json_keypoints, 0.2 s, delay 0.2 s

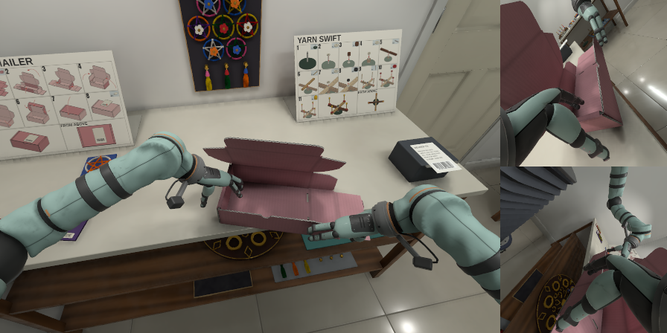R 429 -187 826, 27 13 -95, 0 99 14, 81, tips 13 -11 103, 18 88 105, 3 90 105. L 526 71 840, 4 2 -100, -36 93 0, 81, tips 13 7 104, 18 -87 105, 4 -87 105. Base. Head 0 35. Camera 177 -1 1317, 69 0 -72, 0 -100 0
{"right": {"points": [396.9, -202.7, 940.6, 428.8, -236.3, 819.0, 428.7, -136.7, 833.1], "thumb": [13.0, -10.8, 103.2], "index": [18.0, 88.4, 104.5], "middle": [3.5, 89.7, 105.4]}, "left": {"points": [521.3, 68.8, 960.2, 508.3, 117.7, 840.4, 544.1, 23.7, 840.3], "thumb": [12.7, 6.6, 104.3], "index": [18.0, -86.9, 105.0], "middle": [3.9, -86.5, 105.0]}, "base": [0.0, 0.0, 0.000], "head": [-0.002, 0.616]}

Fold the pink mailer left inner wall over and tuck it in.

{"right": {"points": [396.9, -202.7, 940.5, 428.8, -236.2, 818.9, 428.7, -136.7, 832.9], "thumb": [13.0, -10.8, 102.7], "index": [18.3, 89.6, 103.9], "middle": [3.4, 89.9, 105.3]}, "left": {"points": [512.1, 67.1, 953.9, 527.2, 100.2, 834.8, 534.4, 34.2, 835.9], "thumb": [12.8, -12.8, 104.8], "index": [17.9, -67.7, 105.7], "middle": [3.9, -66.8, 105.4]}, "base": [0.2, 0.1, 0.000]}
